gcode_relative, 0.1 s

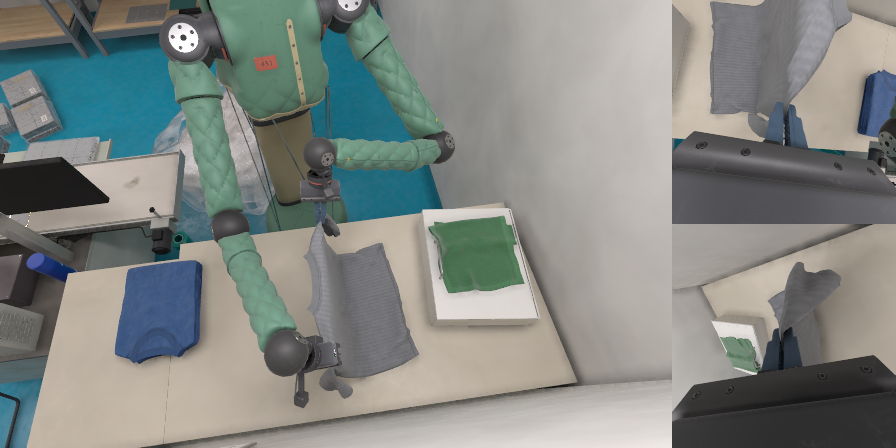R 1005 -153 401, 14 41 -90, -22 -88 -43, 3. L 618 -50 400, 43 -21 -88, -30 -95 8, 4. Base. Camera 1101 -159 1313, -44 14 -89, 36 93 -3

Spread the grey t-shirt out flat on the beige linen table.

T1 G91 G1 X0.0 Y0.0 Z0.0 A0.0 B0.0 C0.0 S0.0
T2 G91 G1 X0.0 Y0.0 Z0.0 A0.0 B0.0 C0.0 S0.0
